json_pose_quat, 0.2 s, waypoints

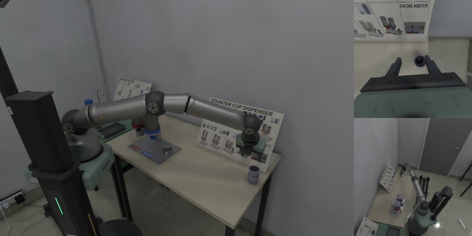R 139 -759 131, 37 -16 -91, -42 -91 -1, 64. Base. Camera -653 -601 700, 88 19 -44, 19 -98 -5
{"arm": {"position": [0.139, -0.759, 0.131], "rotation": [0.040, 0.955, -0.212, 0.203], "gripper": 0.064}, "base": [0.000, 0.000, 0.000]}

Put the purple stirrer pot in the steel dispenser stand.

{"arm": {"position": [0.134, -0.778, 0.117], "rotation": [0.044, 0.954, -0.213, 0.208]}}
